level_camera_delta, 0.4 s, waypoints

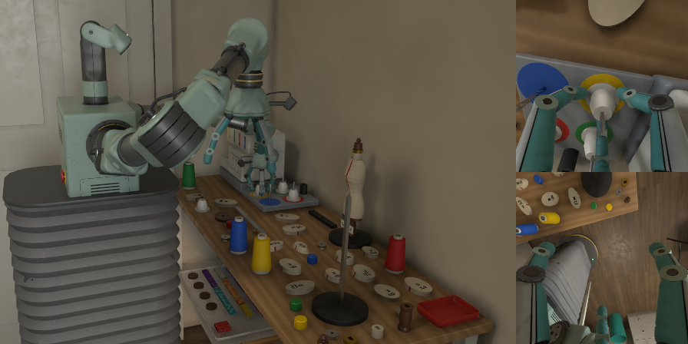R -16 299 1077, 0 100 0, -37 0 -93, 142, tips 0 -82 147, 71 41 147, -71 41 147. L 27 652 1900, 0 100 0, -89 0 45, 50, tips 0 33 147, 29 -17 147, -29 -17 147. Base. Camera 696, 1 29 96, 100 -3 0

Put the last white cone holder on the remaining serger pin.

R500500500i500500500 L499449498500504500499t500501501i500500500m500500500 B500500500
